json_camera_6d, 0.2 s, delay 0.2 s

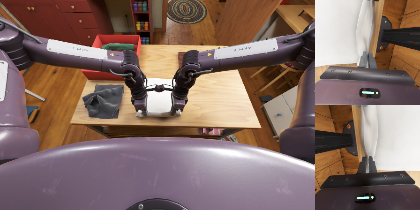R 80 39 601, -14 68 72, 0 -72 69, 8. L -64 40 601, 13 68 72, 0 72 -69, 5. Base. Head 0 63. Camera 604, 0 -46 -89
{"right": {"position": [0.080, 0.039, 0.601], "rotation": [-0.990, -0.103, -0.102, 0.005, -0.725, 0.689], "gripper": 0.008}, "left": {"position": [-0.064, 0.040, 0.601], "rotation": [0.991, -0.090, -0.096, -0.001, 0.723, -0.691], "gripper": 0.005}, "base": [0.000, 0.000, 0.000], "head": [-0.001, 1.100]}

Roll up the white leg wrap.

{"right": {"position": [0.080, 0.019, 0.609], "rotation": [-0.989, -0.125, -0.076, 0.004, -0.545, 0.839], "gripper": 0.008}, "left": {"position": [-0.063, 0.021, 0.609], "rotation": [0.991, -0.111, -0.075, -0.001, 0.549, -0.836], "gripper": 0.006}, "base": [0.000, 0.000, 0.000], "head": [0.000, 1.099]}
